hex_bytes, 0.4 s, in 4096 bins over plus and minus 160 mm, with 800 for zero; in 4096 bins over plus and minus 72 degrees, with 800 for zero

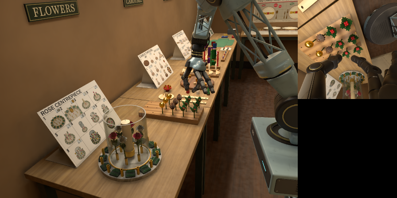R 203 500 1224, -19 97 -15, 61 0 -79, 26, tips 0 -28 176, 30 125 157, 0 21 178, -30 125 157. Camera 692, -3 41 91, 100 7 0

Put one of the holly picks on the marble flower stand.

C5682286484E7BB914ED880089D7EC8007D182A80078D7E28007C383A
